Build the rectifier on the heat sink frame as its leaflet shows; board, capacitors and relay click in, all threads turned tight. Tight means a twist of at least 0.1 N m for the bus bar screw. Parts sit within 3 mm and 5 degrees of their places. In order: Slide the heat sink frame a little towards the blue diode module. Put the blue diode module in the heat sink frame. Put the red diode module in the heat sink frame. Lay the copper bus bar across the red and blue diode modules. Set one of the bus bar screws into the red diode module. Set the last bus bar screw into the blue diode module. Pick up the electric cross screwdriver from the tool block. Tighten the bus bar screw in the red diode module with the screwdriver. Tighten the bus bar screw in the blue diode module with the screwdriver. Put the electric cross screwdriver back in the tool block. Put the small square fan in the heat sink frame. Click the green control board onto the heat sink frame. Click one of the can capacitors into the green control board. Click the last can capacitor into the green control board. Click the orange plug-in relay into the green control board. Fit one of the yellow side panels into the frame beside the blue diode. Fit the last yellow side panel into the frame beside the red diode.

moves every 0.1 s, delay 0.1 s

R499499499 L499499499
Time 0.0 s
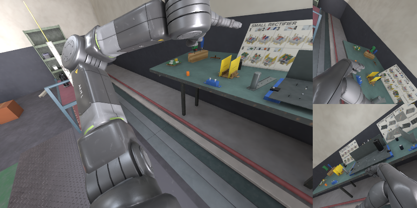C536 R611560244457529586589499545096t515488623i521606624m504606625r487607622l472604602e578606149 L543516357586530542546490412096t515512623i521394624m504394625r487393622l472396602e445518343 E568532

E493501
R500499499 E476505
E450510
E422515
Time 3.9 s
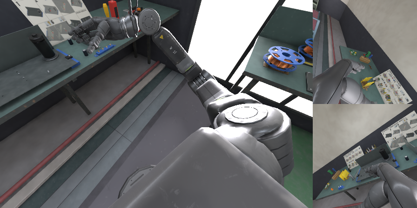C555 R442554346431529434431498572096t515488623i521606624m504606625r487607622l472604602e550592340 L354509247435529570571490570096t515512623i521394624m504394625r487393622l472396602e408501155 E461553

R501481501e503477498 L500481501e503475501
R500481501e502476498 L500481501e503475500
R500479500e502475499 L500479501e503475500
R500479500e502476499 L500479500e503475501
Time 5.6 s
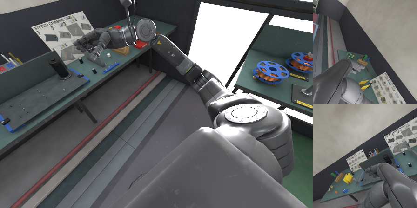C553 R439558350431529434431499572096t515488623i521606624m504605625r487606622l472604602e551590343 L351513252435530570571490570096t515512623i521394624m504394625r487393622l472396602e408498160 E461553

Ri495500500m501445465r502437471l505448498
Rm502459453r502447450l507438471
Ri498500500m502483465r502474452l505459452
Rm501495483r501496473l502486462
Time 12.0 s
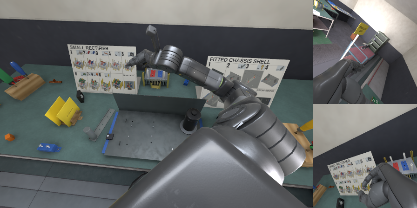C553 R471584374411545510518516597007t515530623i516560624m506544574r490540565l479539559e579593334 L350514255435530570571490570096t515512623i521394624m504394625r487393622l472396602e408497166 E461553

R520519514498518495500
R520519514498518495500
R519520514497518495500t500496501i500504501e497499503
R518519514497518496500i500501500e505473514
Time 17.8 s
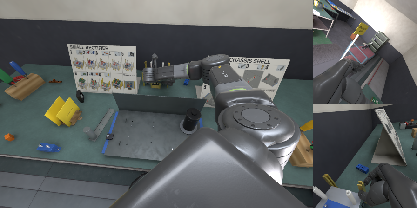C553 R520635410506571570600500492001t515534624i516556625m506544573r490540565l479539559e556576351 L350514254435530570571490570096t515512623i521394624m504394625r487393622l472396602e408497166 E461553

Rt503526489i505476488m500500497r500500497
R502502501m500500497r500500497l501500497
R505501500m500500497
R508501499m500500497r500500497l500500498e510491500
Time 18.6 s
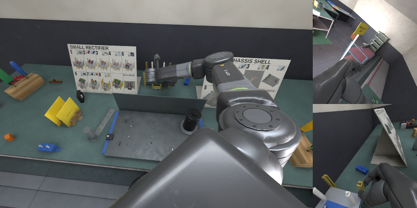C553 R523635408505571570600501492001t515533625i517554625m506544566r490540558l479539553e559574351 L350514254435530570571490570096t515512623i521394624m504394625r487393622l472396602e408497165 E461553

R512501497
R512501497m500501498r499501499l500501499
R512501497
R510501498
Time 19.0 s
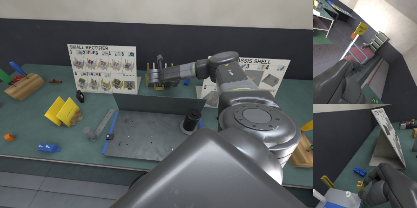C553 R527635407505571570600501492001t515533625i517554625m506545563r490541557l478540552e563573350 L350514254435530570571490570096t515512623i521394624m504394625r487393622l472396602e408497165 E461553

Rr500502499l500501499
hold
hold
R502502501t503524491i503481491
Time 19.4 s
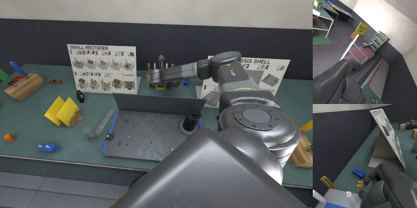C553 R529635406505571570600501492001t514534624i517554625m506545563r490543556l478541551e564573350 L350514254435530570571490570096t515512623i521394624m504394625r487393622l472396602e408497165 E461553

R501503501t501510497i501492497
R501502501t500499500i499500500
R501501502i498501500
Rt500498500i500501500
Rt500498500i500502500
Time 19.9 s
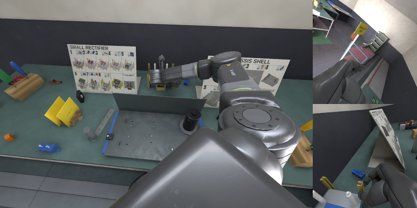C553 R529635406506571570600500492004t515531625i516556626m506545563r490543556l478541551e564573350 L350514254435530570571490570096t515512623i521394624m504394625r487393622l472396602e408497166 E461553

Rt500496499i499505499m500500501r500499501l500500501
R499500501t501492500i499511500m500501504r500498503l500500503
R499487497t501488500i499516500m500500505r500497504l500499503
R500473493t500485500i499518500m500499505r500499506l501498505
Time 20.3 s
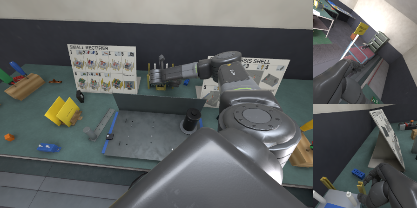C553 R529634406506571570600500492014t515525624i516564625m506545565r490542558l478541553e564573350 L350514254435530570571490570096t515512623i521394624m504394625r487393622l472396602e408497166 E461553

R500464493t500484500i500518500m500499503r500499504l501499503e514480499
R501463495499499499500t500483500i500518500m500499506l500500503e512474500
R505474502495494497500t500482500i500518500r500500502l500500502e516479497
R510488509492489495500i500514500r500500502e519485494
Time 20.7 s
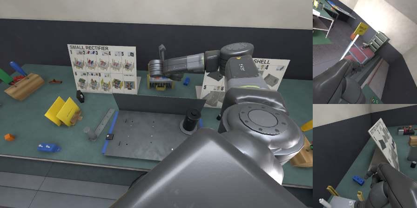C553 R529618403505572570600499494045t515505625i515588626m506544572r490540563l478540557e569565350 L350514254435530570571490570096t515512623i521394624m504394625r487393622l472396602e408497166 E461553

R512496513490487494500r500500502l501500502e521489492
R512499514490486494500r500500502
R512501513490486494500l500500501
R512500512490486495500l500499501
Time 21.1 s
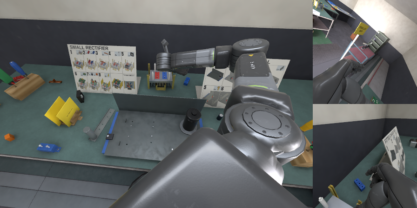C553 R534616407499581559599491514061t515495624i515599625m506544574r490540565l479540559e576560347 L350514255435530570571490570096t515512623i521394624m504394625r487393622l472396602e408497166 E461553

R512500512490486495500
R512501513490486494500
R512501513490486494500
R512501513490486494500
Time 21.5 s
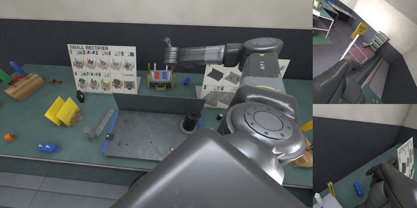C553 R539616411495589545592487536061t515495624i515599626m506544574r490540566l478539560e582558344 L350514254435530570571490570096t515512623i521394624m504394625r487393622l472396602e408497166 E461553

R512501513490486494500
R512501513490486494500
R511501513490486495500
R511501513490486495500
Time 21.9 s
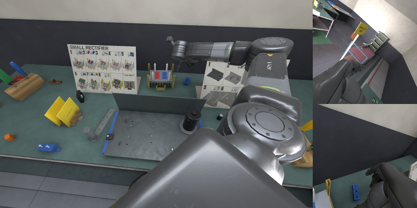C553 R544616415495595530581486557061t515495624i515599626m506544574r490540566l478539560e586557342 L350514254435530570571490570096t515512623i521394624m504394625r487393622l472396602e408497166 E461553

R512501513490486494500
R511501513490486494500
R511501513490486494500
R511502513490486494500
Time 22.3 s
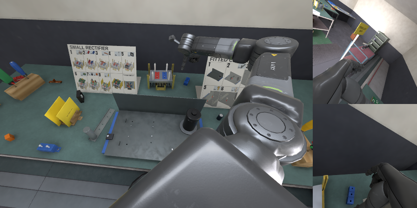C553 R549615419499599514566490574061t515495624i515599626m506544574r490540566l478539560e588556341 L350514254435530570571490570096t515512623i521394624m504394625r487393622l472396602e408497166 E461553

R511507513490486494500
R510514512490486495500
R509528510492489496500
R507540508494492496500
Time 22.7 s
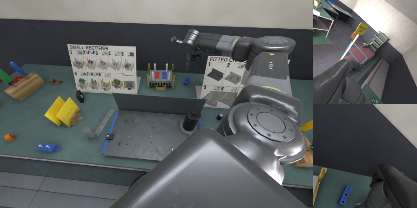C553 R554619424505600500549497587061t515495624i515599626m506544574r490540566l478539560e586556342 L350514254435530570571490570096t515512623i521394624m504394625r487393622l472396602e408497166 E461553

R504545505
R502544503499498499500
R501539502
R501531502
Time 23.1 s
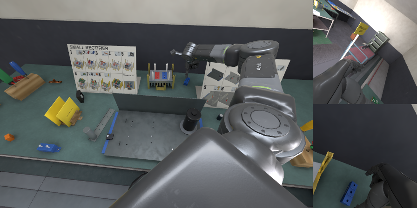C553 R556637424509600496543500590061t515495624i515599626m506544574r490540566l478539560e582560344 L350514254435530570571490570096t515512623i521394624m504394625r487393622l472396602e408497166 E461553

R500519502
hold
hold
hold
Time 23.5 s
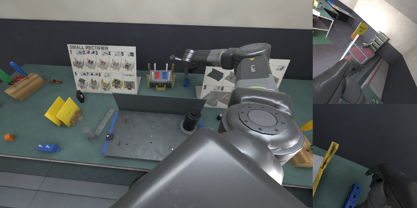C553 R556643424509600496543500590061t515495624i515599626m506544574r490540566l478539560e579563345 L350514254435530570571490570096t515512623i521394624m504394625r487393622l472396602e408497166 E461553

hold
hold
R497502493500498500500
R494502483500496501500
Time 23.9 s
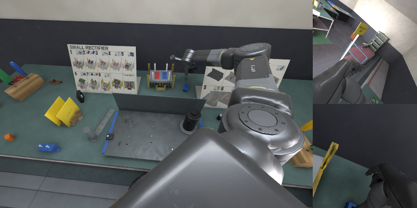C553 R556643424509600496543499590061t515495624i515599626m506544574r490540566l478539560e579563345 L350514254435530570571490570096t515512623i521394624m504394625r487393622l472396602e408497166 E461553

R492502475500494501500
R491502473499493501500
R492504479499494500500
R495507487
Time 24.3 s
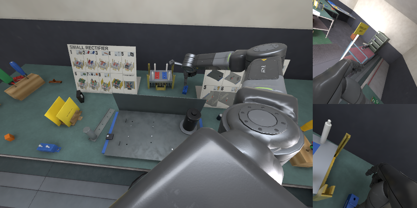C553 R552643413508600497535500594061t515495624i515599626m506544574r490540566l478539560e587561341 L350514254435530570571490570096t515512623i521394624m504394625r487393622l472396602e408497166 E461553

R497507495499499500500
R499504500
hold
hold
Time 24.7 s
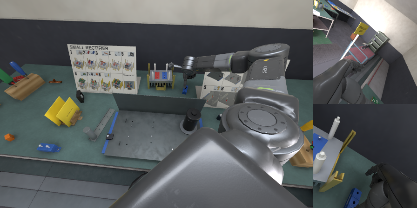C553 R551644410508600497533500594061t515495624i515599626m506544574r490540566l478539560e588561340 L350514255435530570571490570096t515512623i521394624m504394625r487393622l472396602e407497166 E461553

hold
hold
R498501493500499501500
R496500485
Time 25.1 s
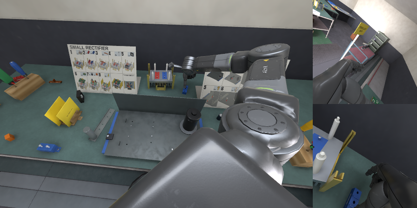C553 R551644410508600497533500594061t515495624i515599626m506544574r490540566l478539560e588561340 L350514254435530570571490570096t515512623i521394624m504394625r487393622l472396602e408497166 E461553

R496502485
R496504489
R498505495
hold
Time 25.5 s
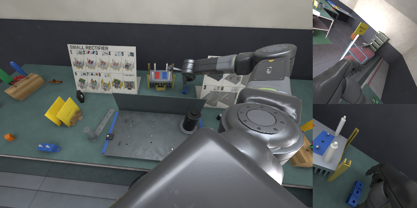C553 R549644403507600497532500595061t515495624i515599626m506544574r490540566l478539560e591560338 L350514254435530570571490570096t515512623i521394624m504394625r487393622l472396602e408497166 E461553

hold
R500502502
R500503501
R500509501
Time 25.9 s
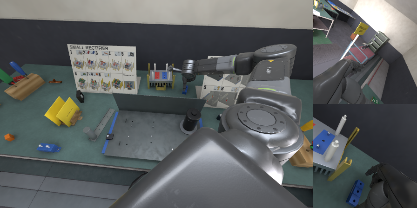C553 R549644403508600497532500595061t515495624i515599626m506544574r490540566l478539560e591560338 L350514255435530570571490570096t515512623i521394624m504394625r487393622l472396602e408497166 E461553

R501516502500500499500
R501519502
R500518502
R500515502
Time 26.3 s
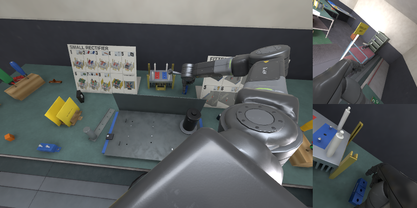C553 R549650403508600497532500595061t515495624i515599626m506544574r490540566l478539560e589562339 L350514254435530570571490570096t515512623i521394624m504394625r487393622l472396602e408497166 E461553

R501513501
R500509501
hold
hold
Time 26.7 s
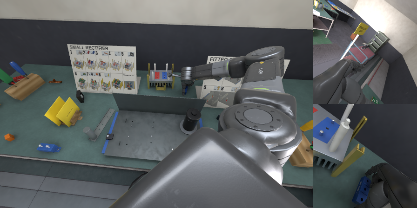C553 R549654403508600497532500595061t515495624i515599626m506544574r490540566l478539560e588563340 L350514254435530570571490570096t515512623i521394624m504394625r487393622l472396602e408497166 E461553

hold
hold
hold
R501502502
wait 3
Rt500505500i500495500
hold
hold
Rt500504500i500496500
Rt500504500i500496500
Rt500504500i500496500
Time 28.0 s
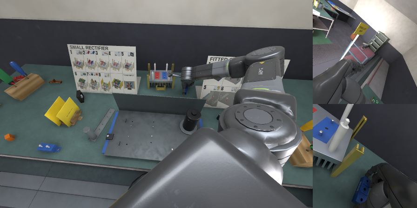C553 R549653403508600497532500595052t515501625i515593626m506544574r490540566l478539560e588563340 L350514254435530570571490570096t515512623i521394624m504394625r487393622l472396602e408497166 E461553

Rt500504500i500496500
Rt500504500i500496500
Rt500504500i500496500
Rt500503500i500497500
Rt500510500i500490500m500500498r500500498l501500498
Rt501518499i501482499m500500497r500500497
R500494502t501521499i501480499m500500497l501500497
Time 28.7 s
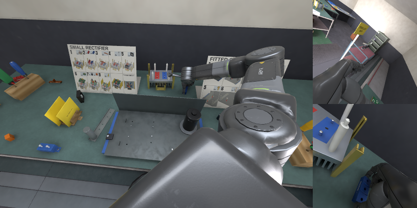C553 R549653403508600497532500595044t515506624i515587625m506544573r490540565l479539559e588563340 L350514254435530570571490570096t515512623i521394624m504394625r487393622l472396602e408497166 E461553

R500480502t501522498i501479498m500500497r500500497l501500497
R500468502m500500497r500500497
R500462502i502479498m500500497r500500497l500500498
R497460503m500500497r500500497l500500498
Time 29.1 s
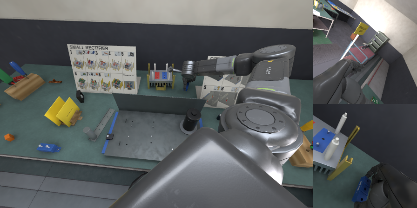C553 R549643403508600498532500595043t515507624i515586625m506544569r490540561l479539556e591561338 L350514254435530570571490570096t515512623i521394624m504394625r487393622l472396602e407497166 E461553

R493460506500498500500
R486463511500496500500m500500497r500501497l500501498
R478467515499495500500
R469471519499493500500m500500497l500501498e488494511
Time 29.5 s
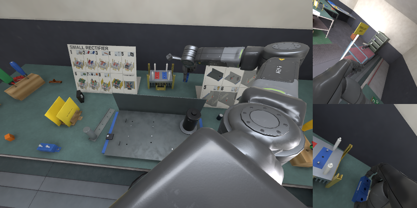C553 R545625406508600498529499596043t515507624i516586626m506544565r490540558l479540553e593557336 L350514255435530570571490570096t515512623i521394624m504394625r487393622l472396602e407497166 E461553

R464478523500491500500e483493514
R461484525500490500500m500501498r499501499l500501499
R459488525500489500500
R460495524500490500500
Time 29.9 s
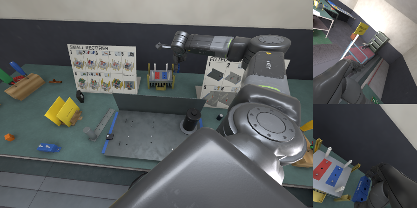C553 R529616414509600499515500599043t515507624i516586626m506545563r490541557l478541551e584556343 L350514254435530570571490570096t515512623i521394624m504394625r487393622l472396602e407497166 E461553

R462507523500491500500r500502499l500501499
R471522519500493500500
R482534513500495500500
R492538507
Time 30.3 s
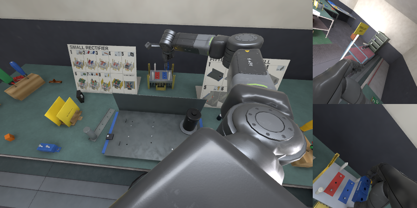C553 R515620423509600499503500600043t515507624i516586626m506545562r490543556l478542551e570558350 L350514254435530570571490570096t515512623i521394624m504394625r487393622l472396602e408497166 E461553

R498534503
R500524502
R500512502
hold
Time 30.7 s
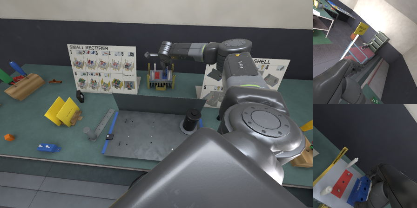C553 R513632423509600500502500600044t515507624i516586626m506545562r490543556l478542550e566562351 L350514254435530570571490570096t515512623i521394624m504394625r487393622l472396602e408497165 E461553

hold
R500503501500500499500
R499504501501499497500
R499504501500499497500
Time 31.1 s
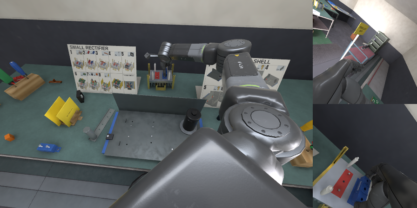C553 R513632423510599500502500600044t515507624i516586626m506545562r490543556l478542550e566563351 L350514254435530570571490570096t515512623i521394624m504394625r487393622l472396602e408497166 E461553

R499504502500500497500
R500504502
R500506502
R500507502
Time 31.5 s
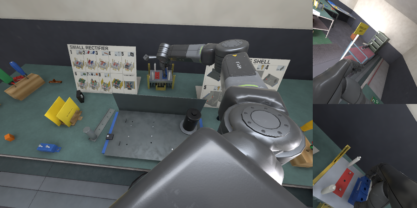C553 R513633423514599501501499600044t515507624i516586626m506545562r490543556l478542550e564563351 L350514254435530570571490570096t515512623i521394624m504394625r487393622l472396602e408497166 E461553

R499507502
R500507502
R500508502
hold
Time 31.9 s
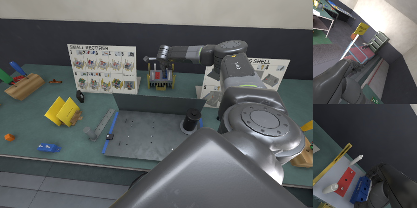C553 R513636423513599501501499600043t515507624i516586626m506545562r490543556l478542550e564564351 L350514254435530570571490570096t515512623i521394624m504394625r487393622l472396602e408497166 E461553

hold
hold
Rt501516499i500484499
Rt500505500i500494500
R500502502t500499500i500501500
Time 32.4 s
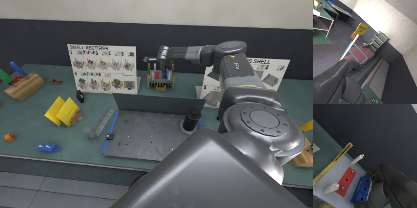C553 R513636423513599501501499600044t515507624i515586625m506545562r490543556l478542550e564564352 L350514254435530570571490570096t515512623i521394624m504394625r487393622l472396602e408497166 E461553

Rt500499500i501501500
Rt500499500i500502500
Rt500498500i500502500
Rt500495500i500506500m500499502r500499501l500499501
R500500502t500495500m500499506r500499502l501497503
R501487502m500499508r500498506l500499504
